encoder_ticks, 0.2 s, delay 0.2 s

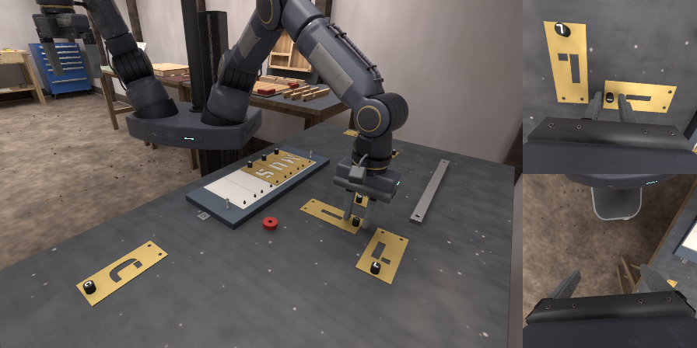R joints -34 14 -5 100 -17 76 34, 382 -98 279, 0 0 -100, 0 100 0, 110. L joints 28 49 -34 66 14 56 102, 435 600 21, 0 0 -100, -40 -92 0, 30. Torso joints 542. Base. Camera 920 524 372, -84 -24 -48, -27 96 0
1666,2211,1995,3184,1857,2918,2440,110,2366,2602,1666,2797,2206,2682,3208,30,542,0,0,2048

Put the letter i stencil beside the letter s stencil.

1666,2211,1995,3184,1857,2918,2440,110,2369,2608,1667,2794,2208,2679,3210,0,542,0,0,2048
